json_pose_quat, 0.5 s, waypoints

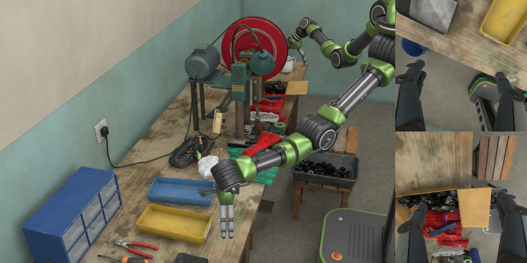R 527 -680 151, 2 -2 -100, -100 -6 -2, 126, tips 0 -75 146, 12 74 147, -12 74 147. L 527 680 150, 2 1 -100, 34 -94 -1, 126, tips 0 75 145, 12 -74 147, -12 -74 147. Camera 216 1625 1085, 32 -79 -52, -94 -34 -6
{"right": {"position": [0.527, -0.680, 0.151], "rotation": [0.001, 0.728, -0.686, 0.013], "gripper": 0.126, "thumb": [0.000, -0.075, 0.146], "index": [0.012, 0.074, 0.147], "middle": [-0.012, 0.074, 0.147]}, "left": {"position": [0.527, 0.680, 0.150], "rotation": [0.006, -0.985, -0.171, -0.009], "gripper": 0.126, "thumb": [0.000, 0.075, 0.145], "index": [0.012, -0.074, 0.147], "middle": [-0.012, -0.074, 0.147]}}

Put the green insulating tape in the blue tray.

{"right": {"position": [0.509, -0.620, 0.138], "rotation": [0.004, 0.773, -0.632, 0.054], "gripper": 0.103, "thumb": [0.000, -0.059, 0.145], "index": [0.012, 0.058, 0.146], "middle": [-0.012, 0.058, 0.146]}, "left": {"position": [0.549, 0.625, 0.130], "rotation": [0.008, -0.987, -0.158, -0.031], "gripper": 0.102, "thumb": [0.000, 0.059, 0.146], "index": [0.012, -0.057, 0.147], "middle": [-0.012, -0.057, 0.147]}}
